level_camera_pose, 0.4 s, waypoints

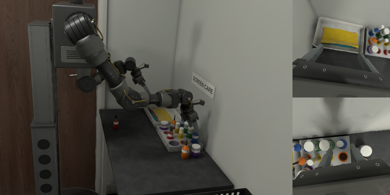R 312 671 1399, 40 91 15, 36 0 -93, 56. L 47 591 1759, 56 82 11, 20 0 -98, 110. Base. Camera 797, 3 34 94, 100 -7 0
R578668600540591515536500407056 L512648690556582511520500402110 B500500500

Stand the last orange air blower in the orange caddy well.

R572663588536592513534500406060
